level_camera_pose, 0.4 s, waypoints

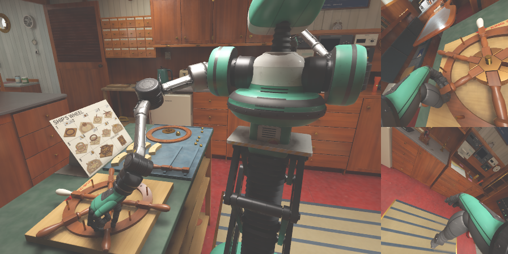R 549 86 1368, 0 100 0, 43 0 91, 96, tips 15 -12 123, 21 106 124, 4 106 125, -13 107 122, -28 104 102. L -258 501 541, -2 100 1, 95 2 30, 14, tips 14 -33 124, 23 -62 125, 6 -63 125, -10 -43 55, -22 -41 51. Base. Camera 558, -1 34 94, 100 2 0
R637522592500600500543500591096t500500500i500500500m500500500r500500500l500500500 L436625385498600501595502530014t500500500i500500500m500500500r500500500l500500500 B500500500

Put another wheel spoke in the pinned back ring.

L436625385498600501595502530020t500503500i500496500m500496500l501500501
